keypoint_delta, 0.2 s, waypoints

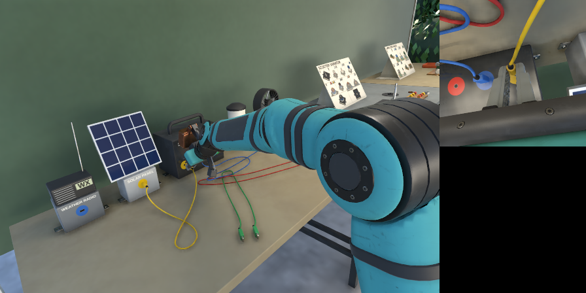R -149 440 878, -48 69 54, -75 0 -67, 11. Camera 500, -4 39 92, 100 9 0

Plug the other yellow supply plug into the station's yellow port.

R496501503491500493507500507
